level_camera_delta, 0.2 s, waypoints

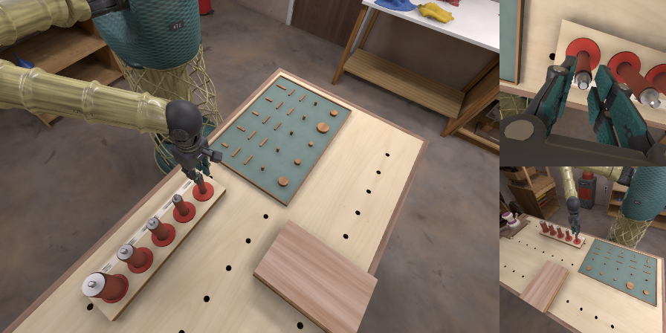R -128 637 354, 0 100 0, -59 0 -81, 26. Base. Camera 1697, 3 86 51, 100 -4 0

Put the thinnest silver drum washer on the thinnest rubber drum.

R500476499500500500540 B500500500
